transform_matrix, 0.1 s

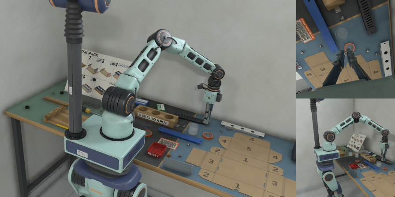R 530 -285 116, 0 0 -100, 99 -12 0, 11. Base. Camera -979 -529 962, 83 33 -45, 41 -91 9
matrix: 0.116 0.993 0.004 0.530 0.993 -0.116 -0.002 -0.285 -0.001 0.005 -1.000 0.116; gripper: 0.011
base: 0.000 0.000 0.000

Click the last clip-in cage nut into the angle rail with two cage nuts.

matrix: 0.339 0.941 0.004 0.479 0.941 -0.339 -0.005 -0.287 -0.003 0.006 -1.000 0.116; gripper: 0.006
